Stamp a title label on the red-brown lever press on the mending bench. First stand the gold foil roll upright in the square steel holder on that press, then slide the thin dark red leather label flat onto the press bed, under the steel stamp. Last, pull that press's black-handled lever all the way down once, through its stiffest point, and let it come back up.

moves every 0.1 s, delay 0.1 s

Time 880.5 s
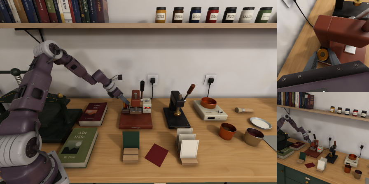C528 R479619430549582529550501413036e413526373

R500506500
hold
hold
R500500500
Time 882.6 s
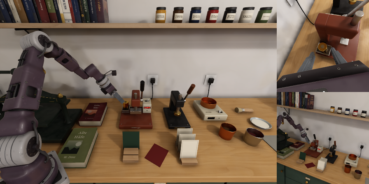C528 R469609424546585526549500413058e411517365

R481488457494500509534
R503490452494498509500
R524491454495496508500
R535491458496495506500
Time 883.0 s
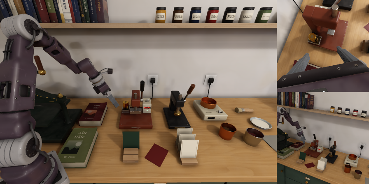C528 R464604407536591521550500413098e414505352

R542492462496494504500
R544494464497494504500
R544495464498493503500
R544497463498493502500
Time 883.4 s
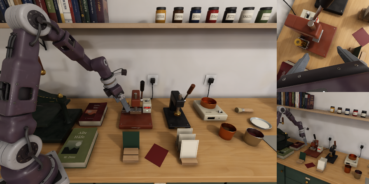C528 R481601392528594520557500418100e429500341

R543500462498492501500
R542503462498492501500
R542506461498493501500
R541509460499493500500
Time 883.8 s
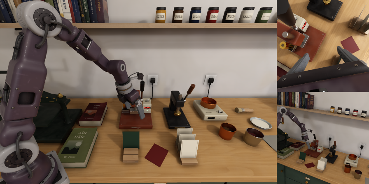C528 R497601377523595521566500425100e442499332

R540512460500493499500
R539515460501494498500
R538517460501494498500
R536520461502494497500
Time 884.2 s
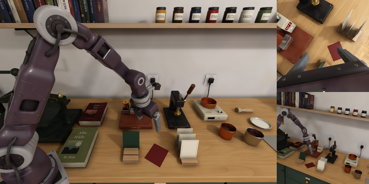C528 R514606361522594524573501432100e455502324

R530525462503493496500
R522530465504492495500
R505537475505493495500
R489541487506494495500
